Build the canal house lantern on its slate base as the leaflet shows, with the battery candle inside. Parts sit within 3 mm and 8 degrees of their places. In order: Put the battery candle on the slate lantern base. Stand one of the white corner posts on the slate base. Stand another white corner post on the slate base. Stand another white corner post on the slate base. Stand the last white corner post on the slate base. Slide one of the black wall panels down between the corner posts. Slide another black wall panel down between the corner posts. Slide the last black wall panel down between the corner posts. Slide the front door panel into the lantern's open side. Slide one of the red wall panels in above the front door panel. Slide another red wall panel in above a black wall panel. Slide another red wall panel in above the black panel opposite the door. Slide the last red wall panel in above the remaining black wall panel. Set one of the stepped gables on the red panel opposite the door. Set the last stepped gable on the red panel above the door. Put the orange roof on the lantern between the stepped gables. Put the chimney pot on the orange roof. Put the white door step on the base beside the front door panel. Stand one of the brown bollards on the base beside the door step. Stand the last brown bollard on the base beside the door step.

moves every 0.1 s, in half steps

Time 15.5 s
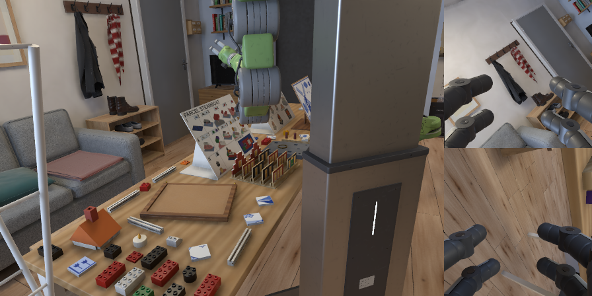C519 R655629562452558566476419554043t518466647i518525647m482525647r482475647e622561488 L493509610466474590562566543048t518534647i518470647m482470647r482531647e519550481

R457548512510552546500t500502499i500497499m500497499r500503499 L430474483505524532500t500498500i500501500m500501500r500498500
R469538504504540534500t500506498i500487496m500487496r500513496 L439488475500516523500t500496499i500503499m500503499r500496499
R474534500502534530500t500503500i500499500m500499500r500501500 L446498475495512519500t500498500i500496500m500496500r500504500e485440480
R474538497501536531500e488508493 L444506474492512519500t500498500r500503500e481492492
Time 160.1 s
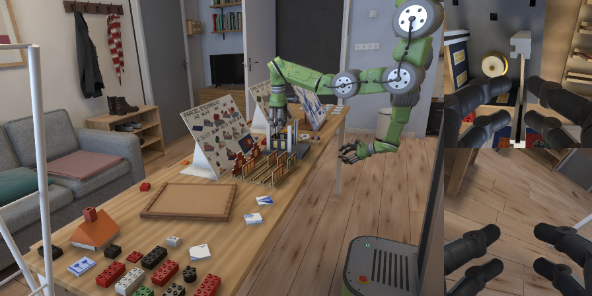C519 R657661640433542561535446576029t518477647i518522647m482522647r482478647e687567568 L557591579503600507452508413012t519514647i518486646m482486647r482514647e609542521

L501438492498490498500e494470503
L502440486498480498500e498472498
L504448465498464498500
L509462439496448498500
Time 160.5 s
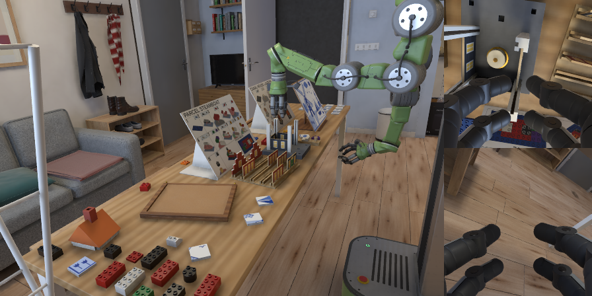C519 R657661640433542561535446576029t518477647i518522647m482522647r482478647e688566568 L557579575503600507466507406012t519514647i518486646m482486647r482514647e610536520

L512482412494432499500
L512500396494420497500e537504441
L513522390494412497500e539526441
L512540394494410499500
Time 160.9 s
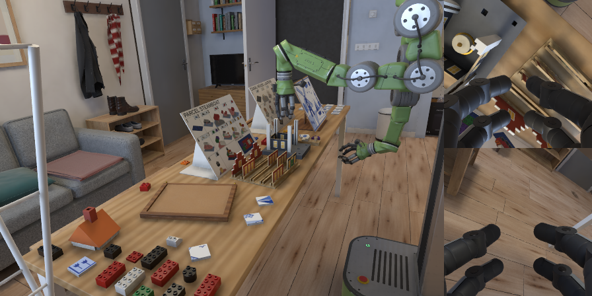C519 R657661640433542561536446576029t518477647i518522647m482522647r482478647e688566568 L560578555501600504522504402012t519514647i518486646m482486647r482514647e618537507

L511560402494412499500
L510576414494418499500
L511584438494432501500
L508582463496448500500
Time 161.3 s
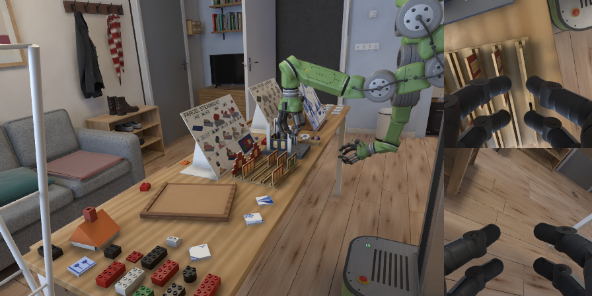C519 R657661640433542561535446576029t518477647i518522647m482522647r482478647e688566568 L562594537500600501573500432012t519514647i518486646m482486647r482514647e627544498

L502564482498470500500
L501542494498488502500
L502520500500496502500
L502506500
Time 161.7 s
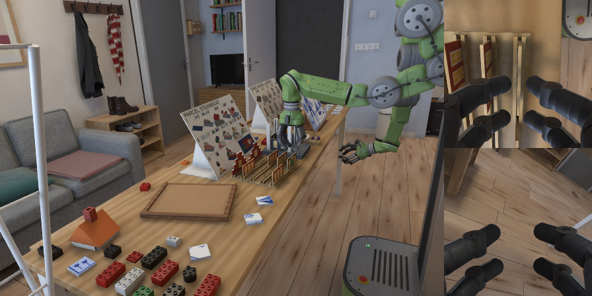C519 R657661640433542561535446576029t518477647i518522647m482522647r482478647e688566568 L562604534500600500582500443012t519514647i518486646m482486647r482514647e628548497

hold
hold
L502510498
L502520498
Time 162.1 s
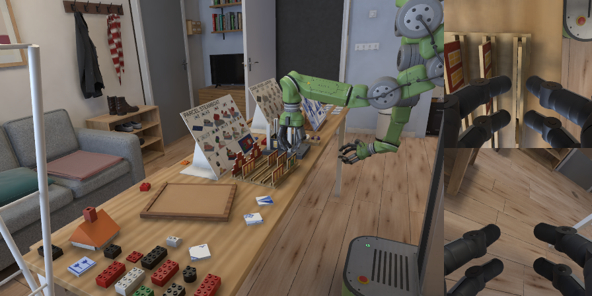C519 R657661640433542561535446576029t518477647i518522647m482522647r482478647e688566568 L562606534500600500582500443012t519514647i518486646m482486647r482514647e629548496

L502528500
L502532500
L502530498
L502526498t500496500i500502501m500503500r500497500
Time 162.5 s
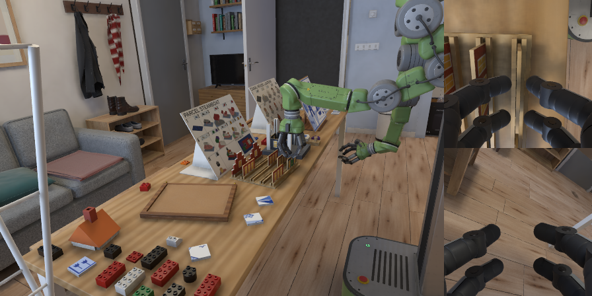C519 R657661640433542561535446576029t518477647i518522647m482522647r482478647e688566568 L562612534500600500582500443012t519514647i518486646m482486647r482514647e629551496

L502520500t500494500i500504501m500505500r500495500
L502516500t500494500m500505500r500495500
Lt500494500i500506500m500506500r500494500
L502502498t500495500i500506500m500506500r500494500
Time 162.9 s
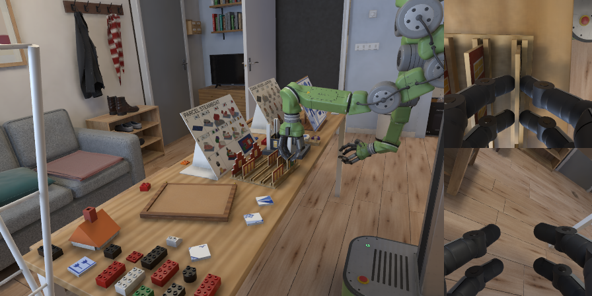C519 R657661640433542561535446576029t518477647i518522647m482522647r482478647e688566568 L562615534500600500582500443001t519508648i518490647m482491647r482509647e629552496

Lt500499499i500504499m500501499e498524502
Lt500492496i500510495m500510495r500491495
Lt500486493i500519490m500519490r500482490
L500500500t500481490i500525486m500525486r500476486
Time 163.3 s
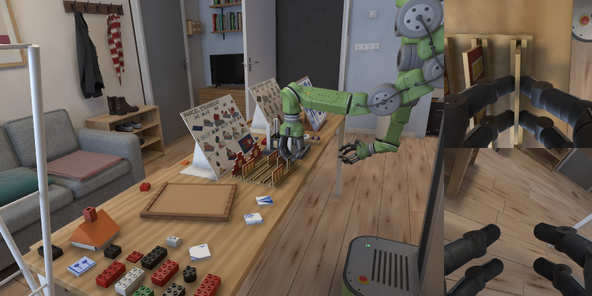C519 R657661640433542561535446576029t518477647i518522647m482522647r482478647e688566568 L562615534500600500582500443000t519506647i518492647m482492646r482507646e629554496

hold
Lt500483491r500477487
Re500500502 L502496500e498510500
L502484500
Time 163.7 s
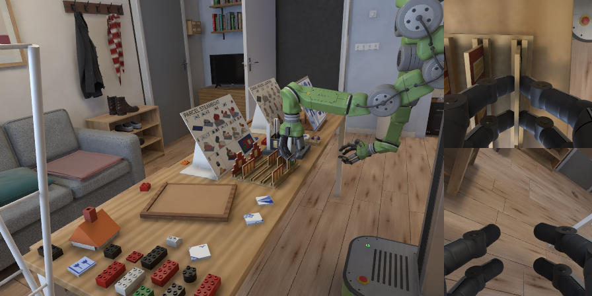C519 R657661640433542561535445576029t518477647i518522647m482522647r482478647e688566568 L562615534500600500582500443000t519506647i518492647m482492646r482506646e629555496

L502470500
L500452500
L500442500
L498438502
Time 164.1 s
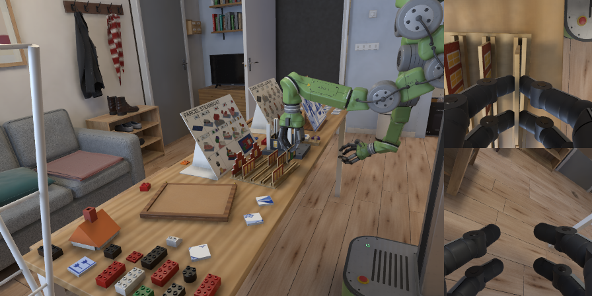C519 R657661640433542561535446576029t518477647i518522647m482522647r482478647e688566568 L562604534500600500582501443000t519506647i518492647m482492646r482506646e629551496

L493440511
L479434531498498500500
L468426552
L466418574500496498500
